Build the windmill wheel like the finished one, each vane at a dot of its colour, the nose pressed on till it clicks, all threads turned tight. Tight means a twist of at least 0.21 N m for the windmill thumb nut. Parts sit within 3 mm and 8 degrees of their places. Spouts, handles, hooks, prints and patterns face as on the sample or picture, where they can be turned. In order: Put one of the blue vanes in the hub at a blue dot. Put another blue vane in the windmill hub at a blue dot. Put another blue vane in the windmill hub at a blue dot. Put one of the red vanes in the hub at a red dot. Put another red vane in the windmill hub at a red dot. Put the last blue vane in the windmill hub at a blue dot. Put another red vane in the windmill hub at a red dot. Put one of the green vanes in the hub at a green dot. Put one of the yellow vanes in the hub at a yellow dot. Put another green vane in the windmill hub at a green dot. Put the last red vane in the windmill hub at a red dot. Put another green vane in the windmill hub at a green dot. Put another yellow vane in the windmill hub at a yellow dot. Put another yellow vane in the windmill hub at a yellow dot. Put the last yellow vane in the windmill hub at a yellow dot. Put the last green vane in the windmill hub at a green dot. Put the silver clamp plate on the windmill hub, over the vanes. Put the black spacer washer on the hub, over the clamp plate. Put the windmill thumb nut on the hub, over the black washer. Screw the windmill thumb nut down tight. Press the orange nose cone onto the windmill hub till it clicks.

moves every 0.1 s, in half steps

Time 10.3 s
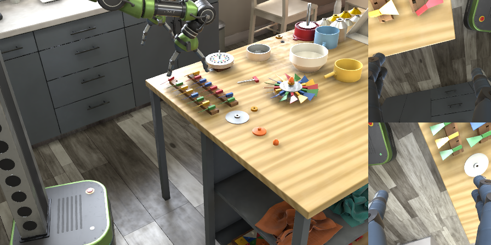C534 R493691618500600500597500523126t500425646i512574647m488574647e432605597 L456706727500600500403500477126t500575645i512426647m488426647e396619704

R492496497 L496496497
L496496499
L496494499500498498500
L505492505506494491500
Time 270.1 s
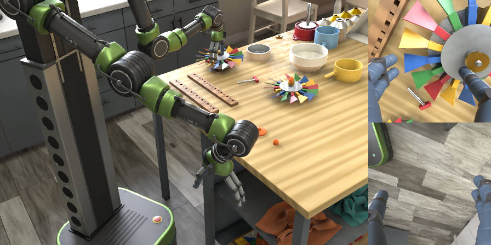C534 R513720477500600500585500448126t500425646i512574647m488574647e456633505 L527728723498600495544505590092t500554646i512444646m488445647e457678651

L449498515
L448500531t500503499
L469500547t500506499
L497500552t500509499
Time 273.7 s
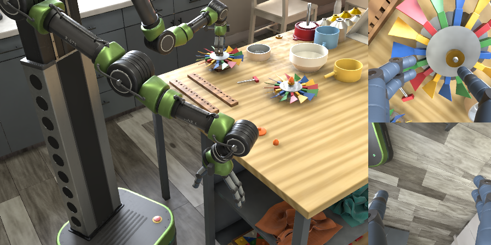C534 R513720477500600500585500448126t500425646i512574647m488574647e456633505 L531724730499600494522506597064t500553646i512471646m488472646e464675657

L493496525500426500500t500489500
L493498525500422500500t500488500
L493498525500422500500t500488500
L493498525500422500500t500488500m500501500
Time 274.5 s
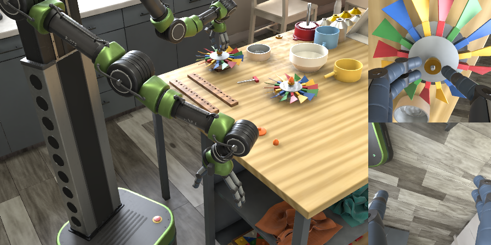C534 R513720477500600500585500448126t500425646i512574647m488574647e456633505 L530724739505600495434507575021t500522643i512483644m488484644e475668668

L496506513500432500500
L497516508500442502500t500506503
L497524504500460502500i500496501
L496526499500474500500
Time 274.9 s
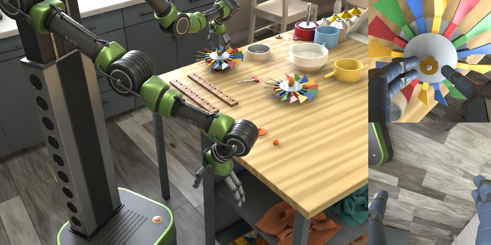C534 R513720477500600500585500448126t500425646i512574647m488574647e456633505 L530728740505600497413506549034t500527645i512475646m488475646e479664673

L496518499
hold
L498500500
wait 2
Lt500495500i500504500m500504500
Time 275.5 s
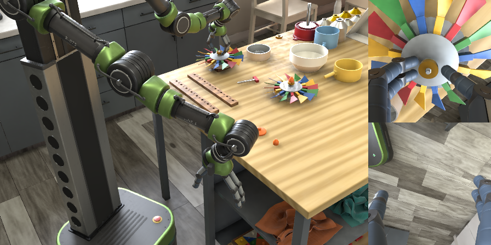C534 R513720477500600500585500448126t500425646i512574647m488574647e456633505 L529730740506600497412506546035t500527645i512475646m488475646e480663674

hold
Lt500495500i500504500m500504500
Lt500495500i500504500m500504500
Lt500495500i500504500m500504500
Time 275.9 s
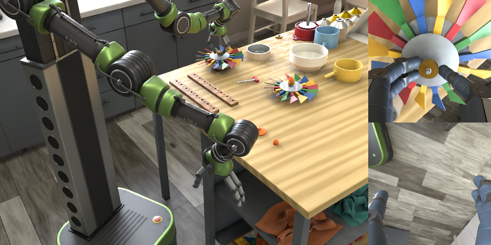C534 R513720477500600500585500448126t500425646i512574647m488574647e456633505 L530730740506600497412506546025t500521646i512479646m488479646e480663674

Lt500501500i500504500m500504500
Lt500497499i500501500m500501500
Lt500489496i500507498m500506498
Lt500481492i500513495m500512495
Lt500478490i500516494m500515494
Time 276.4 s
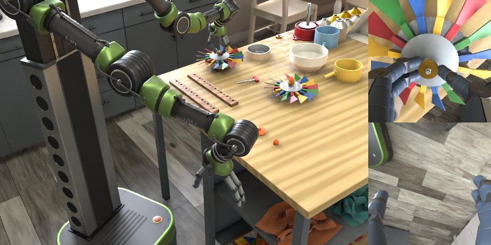C534 R513720477500600500585500448126t500425646i512574647m488574647e456633505 L529730740506600497412506546020t500519645i512481646m488482646e480663674

Lt500479491i500516494
Lm500515495
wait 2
L498496498500506500500
L498496500500522500500
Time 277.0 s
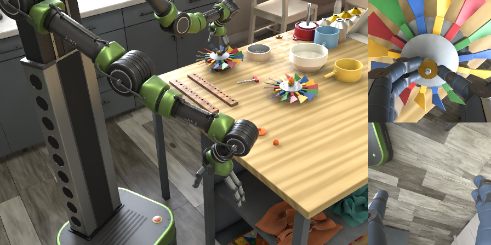C534 R513720477500600500585500448126t500425646i512574647m488574647e456633505 L529730740506600497412506548020t500518644i512481646m488482646e480663674

L500496500500546500500
L500496500500572500500
L500496500500592500500
L500498500500602500500
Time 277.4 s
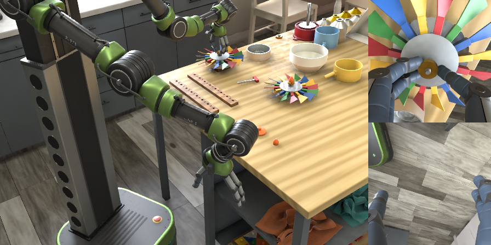C534 R513720477500600500585500448126t500425646i512574647m488574647e456633505 L530730740503600494441507580020t500518644i512481646m488482646e476667670

L500498500500606498500
L500498498500606498500
L500498498502608498500
L500498498502608498500
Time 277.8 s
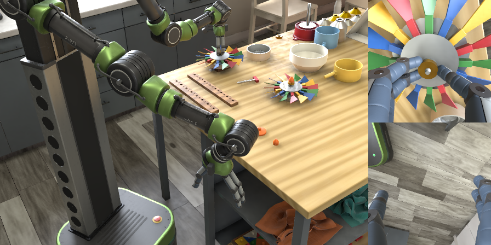C534 R513720477500600500585500448126t500425646i512574647m488574647e456633505 L530730740499600493500507600020t500518644i512481646m488482646e470671666

L498498498500600498500
L498496498500584498500
L494498499500560498500t500481492i500518493m500512495
L494498499500536498500
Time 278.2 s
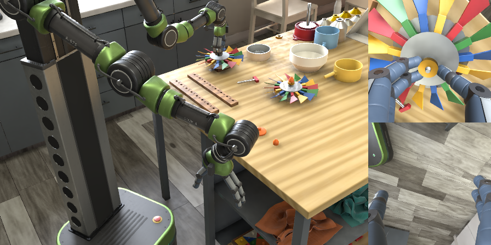C534 R513720477500600500585500448126t500425646i512574647m488574647e456633504 L531730740497600494545506589019t500518644i512480646m488484646e466673664

L494498501500516500500
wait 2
Lt500484494i500516494m500510496
Lt500493498i500507498m500504499
Lt500501500i500499500m500499500
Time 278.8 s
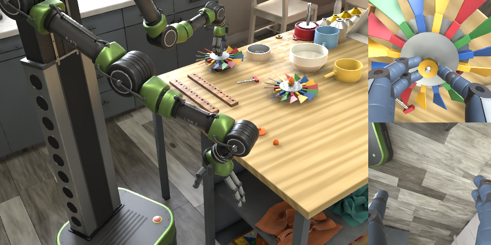C534 R513720477500600500585500448126t500425646i512574647m488574647e456633505 L531730740497600495549506587020t500519645i512479647m488483646e466673664

Lt500502500i500498500m500498500
Lt500503500i500497500m500498500
L494498499
L496498499i500499500m500500499
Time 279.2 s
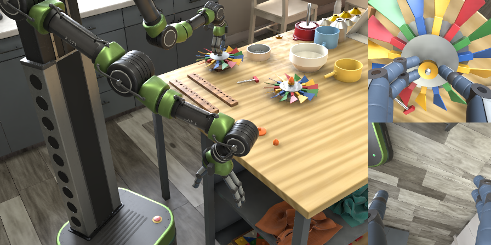C534 R513720477500600500585500448126t500425646i512574647m488574647e456633505 L530730740497600494549506587027t500522645i512476647m488480646e465673664

hold
L498498500500498500500
L498498500500482500500
L496498499500458500500
L496498499500426500500
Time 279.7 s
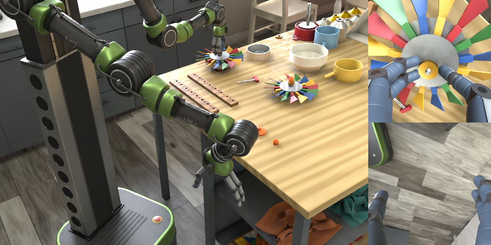C534 R513720477500600500585500448126t500425646i512574647m488574647e456633505 L530730740497600494540507591027t500522645i512476647m488479646e466673664

L496498499500396500500m500501500
L496498499500378500500
L496496499502370500500
L496496499502368500500
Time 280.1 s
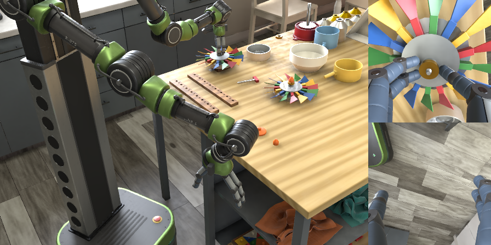C534 R513720477500600500585500448126t500425646i512574647m488574647e456633505 L530730740502600493475507597027t500522645i512476647m488480646e471670666

L496496499502368500500
L496496499502384500500t500499499
L496496499500408502500
L496498499500442502500
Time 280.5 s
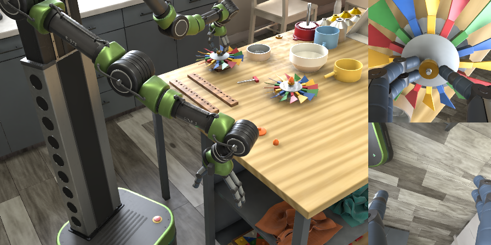C534 R513720477500600500585500448126t500425646i512574647m488574647e456633505 L530730740505600497418506557027t500522644i512476647m488480646e479665672

hold
L496498499
hold
hold
Lt500498502i500505500m500498501
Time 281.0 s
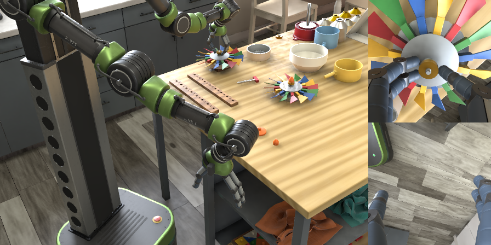C534 R513720477500600500585500448126t500425646i512574647m488574647e456633505 L529730740505600497412506546027t500522644i512476647m488480646e480663674

hold
Lt500498501i500505500
Lt500502500i500505500
Lt500494498i500505499m500505499
Lt500487496i500508497m500509498
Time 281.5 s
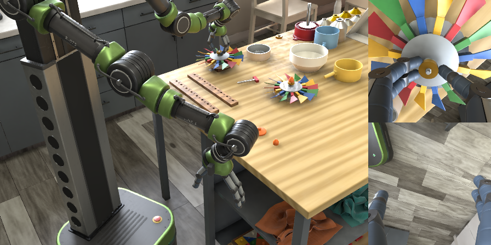C534 R513720477500600500585500448126t500425646i512574647m488574647e456633505 L530730740505600497412506546024t500521645i512481647m488479647e480663674

Lt500489497m500507498
Lt500489496i500509497m500507498
L498498500500506500500t500487495i500511496m500509497
L498498500500522500500t500486495i500512496m500510497
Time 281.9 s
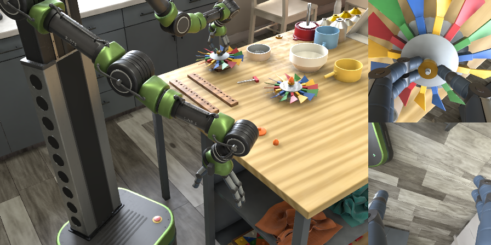C534 R513720477500600500585500448126t500425646i512574647m488574647e456633505 L529730740505600497413506548020t500519645i512481647m488481646e480663674

L500498500500546498500
L500498500500572498500
L500498500500592498500t500485494i500514495m500510496
L500498500500602500500t500482493i500515494m500511496
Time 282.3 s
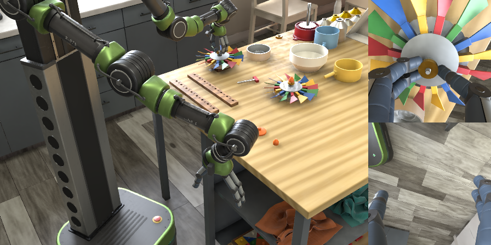C534 R513720477500600500585500448126t500425646i512574647m488574647e456633505 L530730740504600495441507580020t500519645i512481647m488482646e476667670

L498498500500606500500t500480491i500517493m500512495
L498498498500608500500
L494498497500608500500i500520492m500510496
L495496495500608498500t500482492m500508497
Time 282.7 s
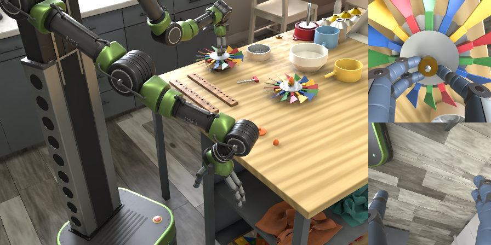C534 R514720477500600500585500448126t500425646i512574647m488574647e456633505 L531730740500600493500507600017t500517644i512479647m488487644e470671666

L491496496500600498500
L488496498502584498500i500522492m500502499
L488496500502562500500
L488498500500536500500
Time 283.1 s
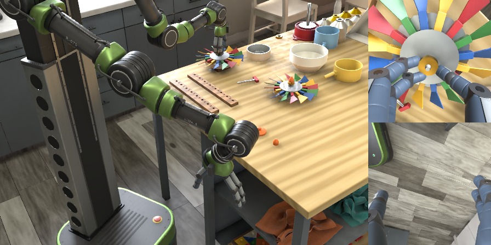C534 R513720477500600500585500448126t500425646i512574647m488574647e456633504 L532730740497600495545506589017t500517644i512478647m488488644e466673664

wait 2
Li500523491
hold
Lt500489496i500514495m500501500
Lt500498499i500503499m500501500
Lt500501500i500499500m500499500
Lt500502500i500498500m500497500
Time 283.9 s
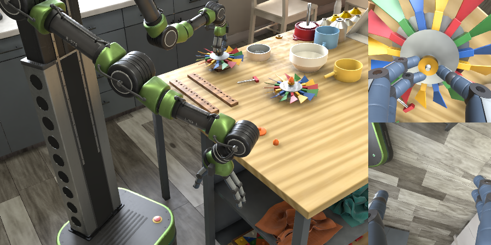C534 R514720477500600500585500448126t500425646i512574647m488574647e456633505 L532730740498600494548506587019t500519644i512477647m488488644e466673664

Lt500503500i500497500m500496500
Lt500503500i500496500m500496500
Li500498500m500496500
hold
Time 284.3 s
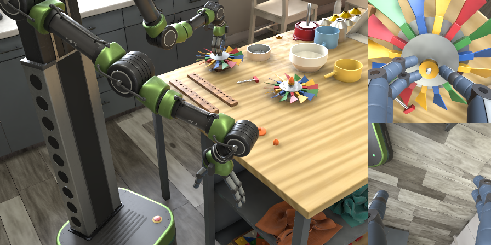C534 R513720477500600500585500448126t500425646i512574647m488574647e456633505 L530730740497600494549506587028t500522644i512474647m488481645e465673664

hold
Lm500502499
L498492500m500503499
L498482500500500500500
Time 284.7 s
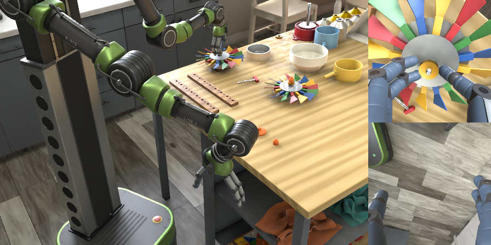C534 R513720477500600500585500448126t500425646i512574647m488574647e456633505 L530730740497600494549506587028t500522644i512474647m488481644e465673664

L498468502m500504499
L498452500500502500500
L496450499500504500500m500499500
L496464497500506500500t500502501m500495502
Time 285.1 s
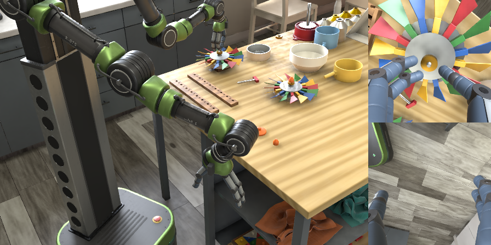C534 R513720477500600500585500448126t500425646i512574647m488574647e456633505 L530723740497600495550506587027t500522644i512474647m488484644e465673664

L500482490500506500500t500503501i500501499m500493502
L505494474500506500500m500494502
L510498453500508500500
L518498424500508500500
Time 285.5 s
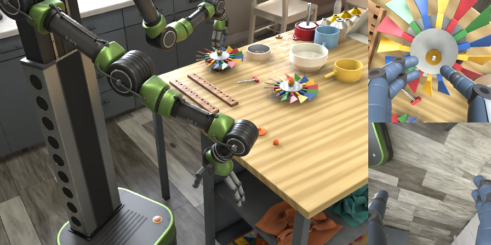C534 R513720477500600500585500448126t500425646i512574647m488574647e456633505 L531721737497600495553506585032t500525645i512475646m488477646e465674662

L522498400500508500500t500501500m500498500
L527498383500506500500
L528498377498506500500
L530498375498506500500
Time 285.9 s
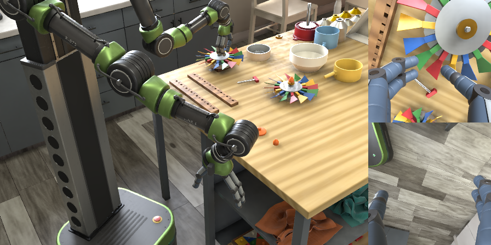C534 R513720477500600500585500448126t500425646i512574647m488574647e456633505 L536721718496600495557506582034t500526645i512475646m488475646e461677653

L530498375498508500500
L530500375500508500500
L531500373500508500500
L531498373498508500500
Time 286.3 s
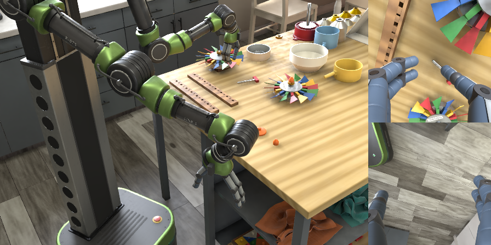C534 R513720477500600500585500448126t500425646i512574647m488574647e456633505 L542721696496600496560506580034t500526645i512475646m488475646e458679645

L531496373498506500500
L528498375498506500500
L530498375498506500500
L530498375498508500500
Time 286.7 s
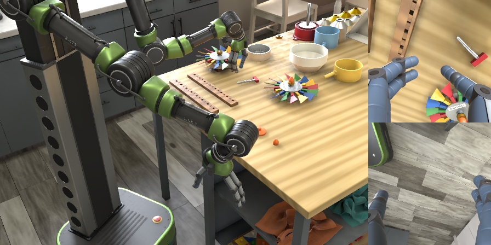C534 R513720477500600500585500448126t500425646i512574647m488574647e456633505 L548721674496600495563506577034t500526645i512475646m488475646e457679641

L530498375500508500500
L531498373500508500500
L531498373498506500500
L530498375498506498500
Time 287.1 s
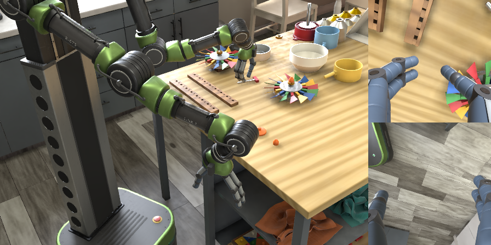C534 R513720477500600500585500448126t500425646i512574647m488574647e456633505 L554721652495600496567506574034t500526645i512475646m488475646e459679637

L530498375498508500500
L530498375500508500500
L530498375498508500500
L530498375498506500500
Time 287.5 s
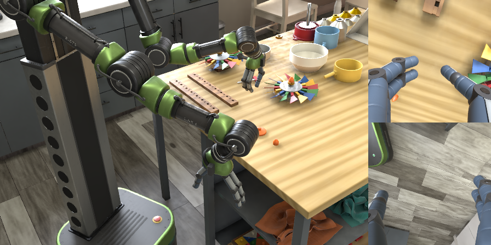C534 R513720477500600500585500448126t500425646i512574647m488574647e456633505 L559721630495600496570506571034t500526645i512475646m488475646e465677633

L530498375498506500500
L530498375500506500500
L531498373500508500500
L530498375498508500500
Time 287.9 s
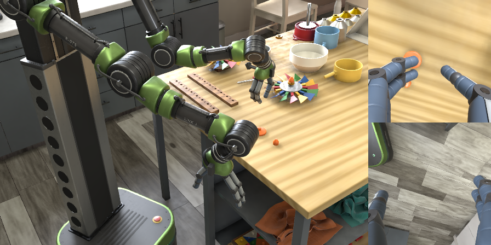C534 R513720477500600500585500448126t500425646i512574647m488574647e456633505 L565721608495600496573506568034t500526645i512475646m488475646e473674625

L530498375498508500500
L528500375498508500500
L530512379
L526538389500506498500
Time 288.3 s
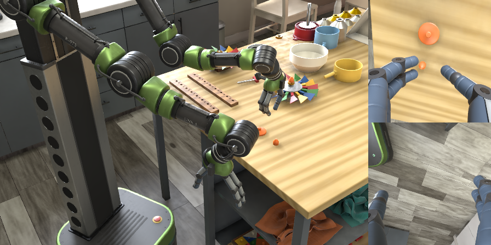C534 R513720477500600500585500448126t500425646i512574647m488574647e456633505 L571722586495600496576507565034t500526645i512475646m488475646e483668615

L523564407500506498500
L514586433
L507586461
L501568484
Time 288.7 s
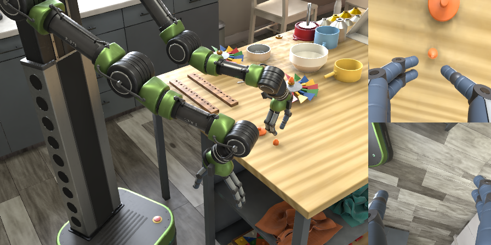C534 R514720477500600500585500448126t500425646i512574647m488574647e456633505 L574735573495600497578506563034t500526645i512475646m488475646e490661607

L499542494
L498518500
hold
L498498502
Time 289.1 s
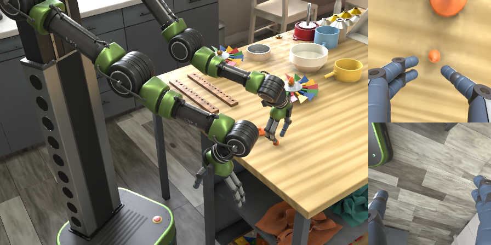C534 R513720477500600500585500448126t500425646i512574647m488574647e456633505 L575741572495600496578506563034t500526645i512475646m488475646e492659606

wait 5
L497496504
hold
hold
L498498502
hold
hold
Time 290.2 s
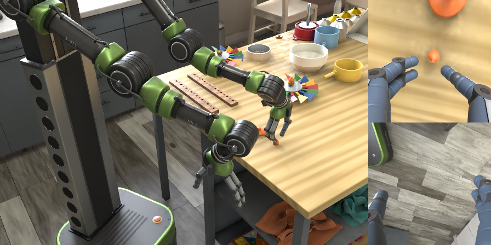C534 R513720477500600500585500448126t500425646i512574647m488574647e456633505 L575741572495600496578506563034t500526645i512475646m488475646e492660606

L499504506
L498510514
L497518518
L495524517
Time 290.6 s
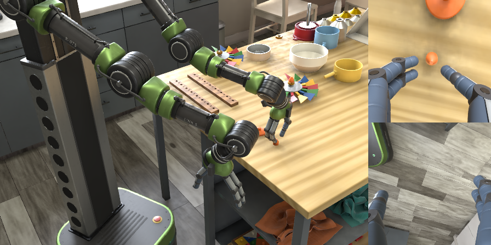C534 R513720477500600500585500448126t500425646i512574647m488574647e456633505 L575742574495600496578506563034t500526645i512475646m488475646e492660606

L496526511
L497524506
L498518502
L498512502
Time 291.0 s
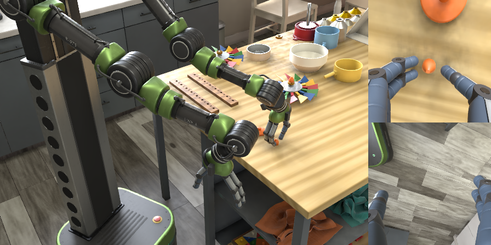C534 R513720477500600500585500448126t500425646i512574647m488574647e456633505 L575747575495600496578506563034t500526645i512475646m488475646e493659606

L498506502
hold
hold
hold
Lt500496500i500504500m500504500
